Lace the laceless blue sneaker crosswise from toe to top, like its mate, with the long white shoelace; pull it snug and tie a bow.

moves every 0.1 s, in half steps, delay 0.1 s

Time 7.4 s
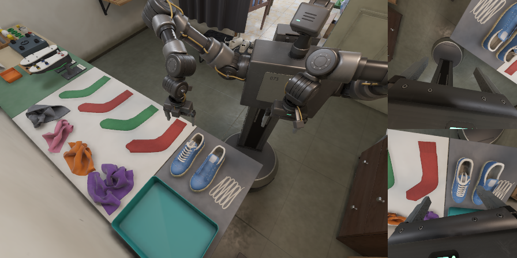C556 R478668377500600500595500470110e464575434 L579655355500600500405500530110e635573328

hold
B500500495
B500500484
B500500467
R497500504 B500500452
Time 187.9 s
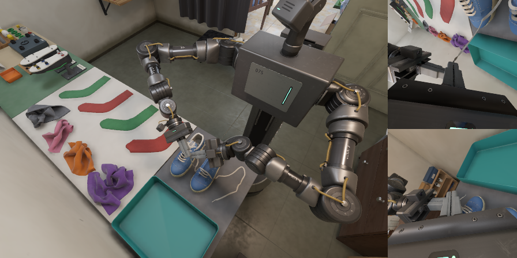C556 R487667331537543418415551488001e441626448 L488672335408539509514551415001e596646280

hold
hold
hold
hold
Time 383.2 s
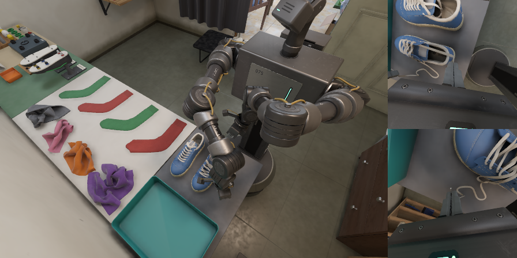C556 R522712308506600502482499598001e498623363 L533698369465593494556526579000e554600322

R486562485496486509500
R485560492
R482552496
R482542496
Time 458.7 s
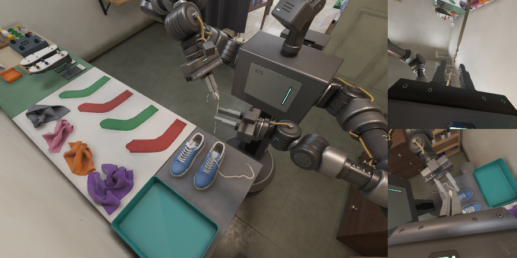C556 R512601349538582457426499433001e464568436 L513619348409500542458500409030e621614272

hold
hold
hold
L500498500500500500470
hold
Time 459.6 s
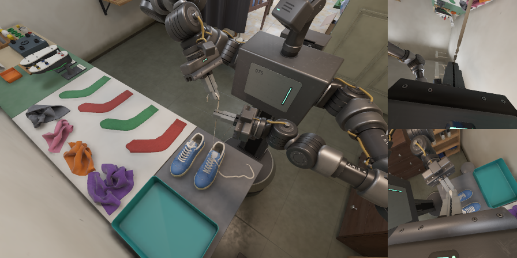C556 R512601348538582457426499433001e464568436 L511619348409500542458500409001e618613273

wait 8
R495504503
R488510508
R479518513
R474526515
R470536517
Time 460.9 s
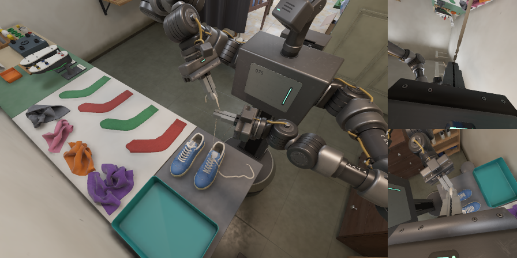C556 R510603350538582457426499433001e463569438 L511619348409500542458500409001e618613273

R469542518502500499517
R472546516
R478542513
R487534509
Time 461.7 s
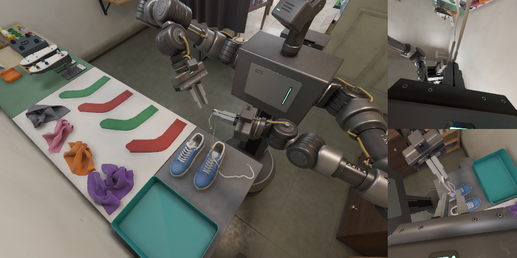C556 R502616354539582457426500433018e456578443 L511619348409500542458500409001e618613273

R501518511502496504500 L491508482495496485500
R503526519503492505500 L486508471490492476500e506426517
R506536526504490504500 L481514462487492469500e505410524
R508548534508486507500 L479518453485490465500
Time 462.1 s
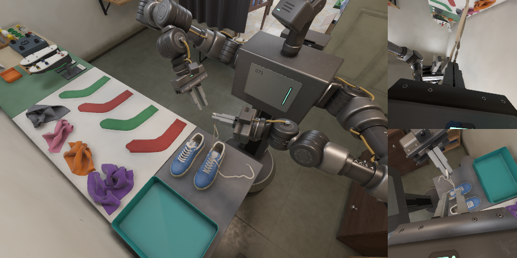C556 R502620356538583459428499431018e455579443 L510620345409511540460500408001e620606274

R510560538509484509500e496508504 L475528445486490462500
R514566529510482511500e498504492 L472536440487490464500
R521570516510482511500 L470544436487490466500
R528574497511484513500 L467552434488490468500
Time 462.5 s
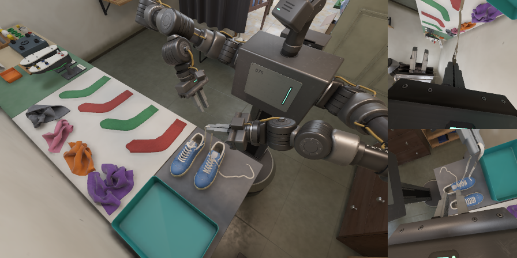C556 R504631362537587467435499424018e454581444 L505625335412535532466500406001e619592279

R534578479512488514500 L466556432491490469500
R537582462510490515500 L463560431492492470500
R541584453510490515500 L465560430492492470500
R542584450510490515500 L465560430490492471500
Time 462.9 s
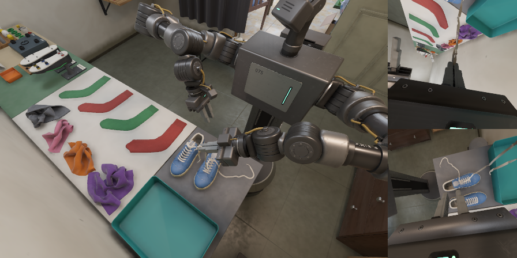C556 R510646359532592477442499418018e456582430 L498636322420555524472501404001e612588282

R544584449510492515500e545508384 L464558433490492471500e442490527
R541584453510492515500 L468554440491492473500
R538584454509494513500 L475544450493492477500
R534588461509496513500 L481532462494494483500
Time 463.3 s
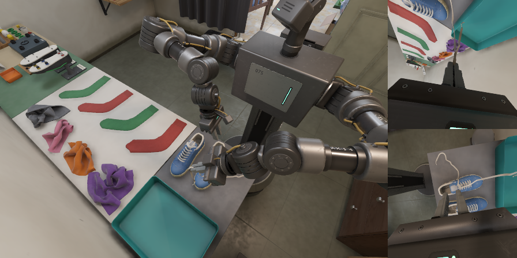C556 R519662350523596485447500415018e463584408 L492647309431570517476501403001e601587286

R530590467507498514500 L487522473495496489500
R528590475507498514500 L493510486
R523590479506500513500
R521592483505502511500
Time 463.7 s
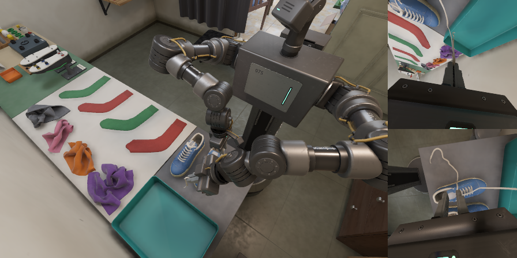C556 R525680343514599492449500414018e473592390 L489652303437577513479499402001e595588289

R520594486505502511500e541552439 L501500502
R519594484505502511500
R519590484505502511500
R518582487505502511500
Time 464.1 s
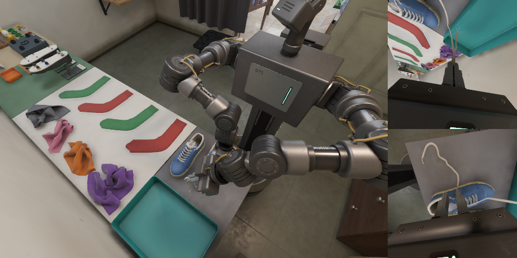C556 R529698340507600496449500414018e481602377 L489652303437577513479499402001e595588289

R515570490504502509500
R510552493504502507500
R506536495
R504518498
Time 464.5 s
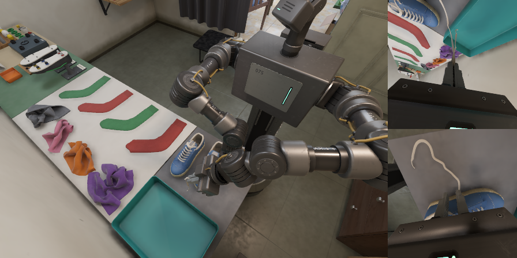C556 R532713337501600500447500415018e488612369 L489652303437576513479499402001e595588289

R502506499
hold
hold
hold
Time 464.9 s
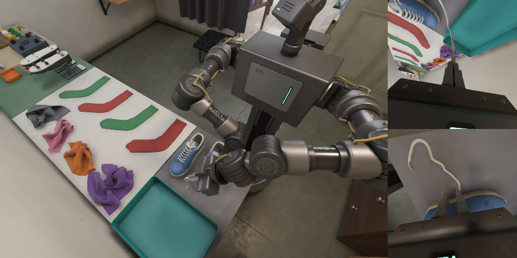C556 R532715337500600500447500415018e490614368 L489652303437576513479499402001e595588289

hold
hold
hold
hold
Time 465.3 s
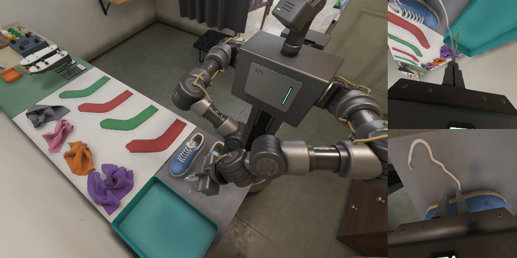C556 R532715337500600500447500415018e490614368 L489652303437576513479499402001e595588289

hold
hold
hold
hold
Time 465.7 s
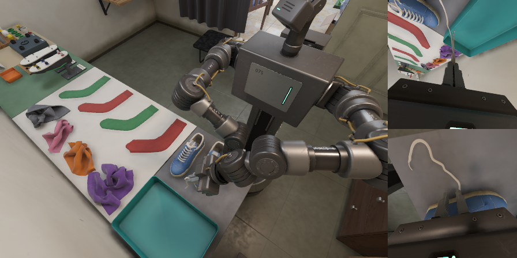C556 R532715337500600500447500415018e490614368 L489652303437576513479499402001e595588289

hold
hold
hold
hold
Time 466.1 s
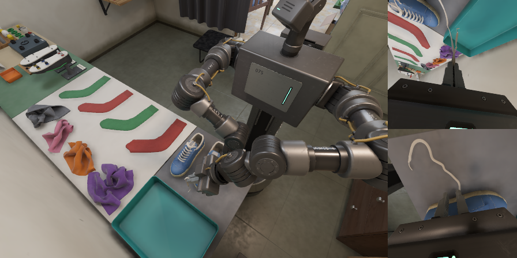C556 R532715337500600500447500415018e490614368 L489652303437576513479499402001e595588289

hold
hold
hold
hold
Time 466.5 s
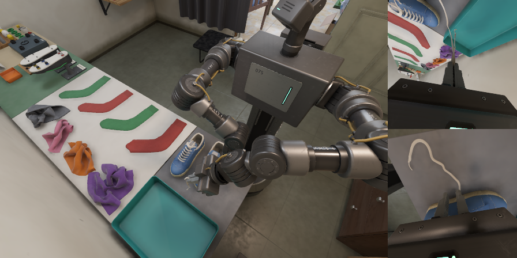C556 R532715337500600500447500415018e490614368 L489652303437576513479499402001e595588289

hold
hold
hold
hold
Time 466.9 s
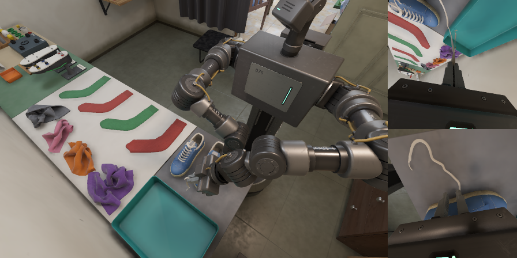C556 R532715337500600500447500415018e490614368 L489652303437576513479499402001e595588289

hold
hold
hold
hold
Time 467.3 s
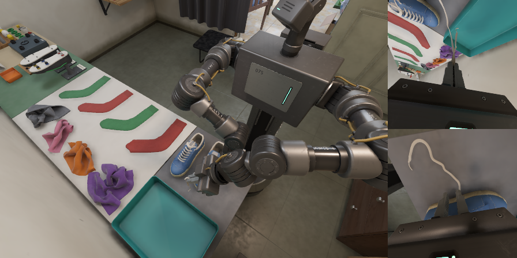C556 R532715337500600500447500415018e490614368 L489652303437576513479499402001e595588289

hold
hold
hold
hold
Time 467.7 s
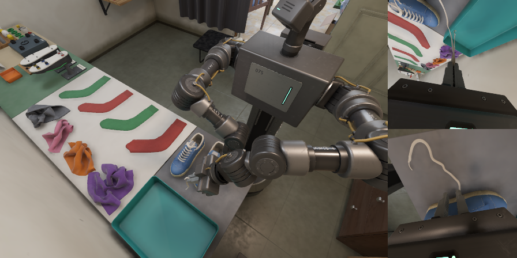C556 R532715337500600500447500415018e490614368 L489652303437576513479499402001e595588289

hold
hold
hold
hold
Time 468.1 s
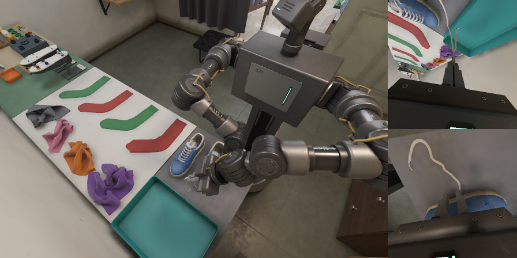C556 R532715337500600500447500415018e490614368 L489652303437576513479499402001e595588289

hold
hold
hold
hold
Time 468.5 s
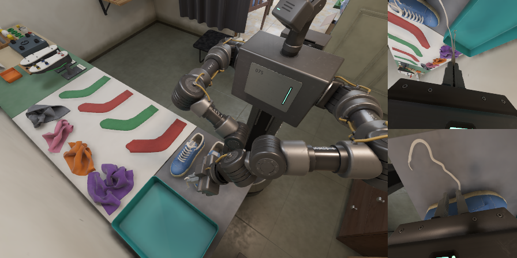C556 R532715337500600500447500415018e490614368 L489652303437576513479499402001e595588289

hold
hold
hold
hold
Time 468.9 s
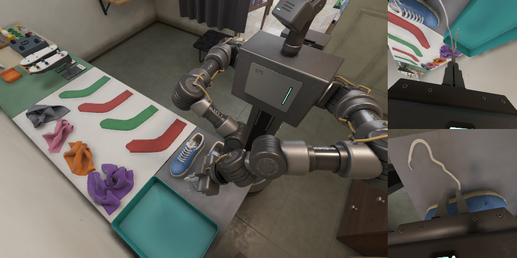C556 R532715337500600500447500415018e490614368 L489652303437576513479499402001e595588289

R498508496
R496516491
R493528486
R491534482
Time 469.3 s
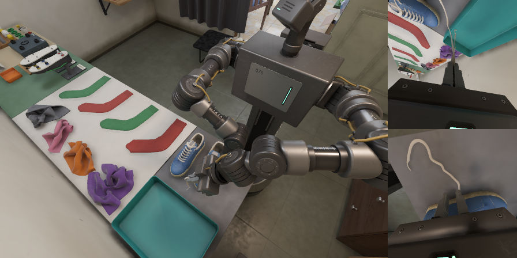C556 R532716336500600500447500415018e490615368 L489652303437576513479499402001e595588289

R491540482
R492540484
R495536489
R497532495
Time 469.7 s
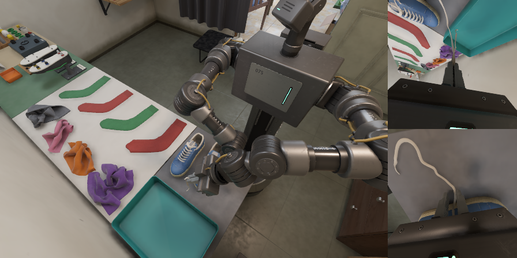C556 R530724333500600500447500415018e491621367 L489652303437576513479499402001e595588289

R499526498
R500522500
R500514500
R500510500500498500482
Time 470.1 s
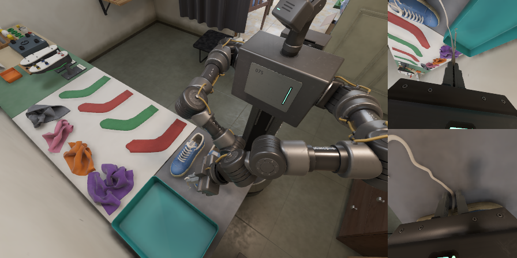C556 R530729332500600500447500415018e492625366 L489652303437576513479499402001e595588289

hold
hold
hold
hold
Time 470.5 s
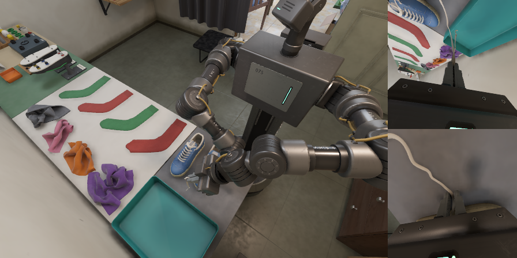C556 R530730332500600500448500415003e492626366 L489652303437576513479499402001e595588289

hold
hold
hold
hold
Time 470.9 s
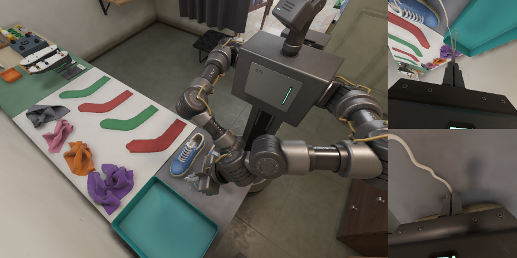C556 R530730332500600500448500415001e492626366 L489652303437576513479499402001e595588289

hold
hold
hold
hold
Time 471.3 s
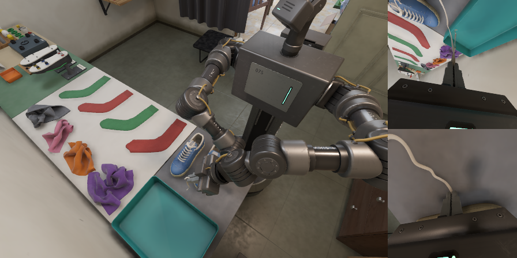C556 R530730332500600500448500415001e492626366 L489652303437576513479499402001e595588289

hold
hold
hold
hold
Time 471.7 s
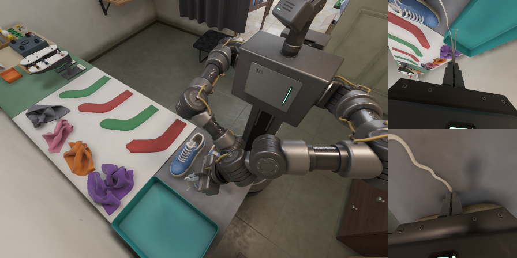C556 R530730332500600500448500415001e492626366 L489652303437576513479499402001e595588289

hold
R500496500
R500486500
R500470500
